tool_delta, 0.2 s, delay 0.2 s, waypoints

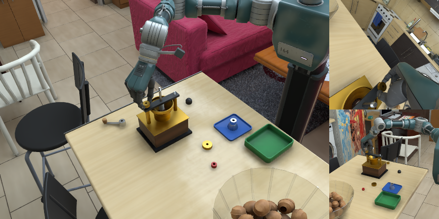R -105 625 721, 1 100 2, -56 2 -83, 8, tips 17 30 124, 15 64 125, 6 43 68, -10 40 60, -21 40 54. Camera 796, -5 67 74, 100 7 0

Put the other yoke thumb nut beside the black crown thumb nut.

R501501500499500411492t500514496i503484495m500500497r500501498l500501498
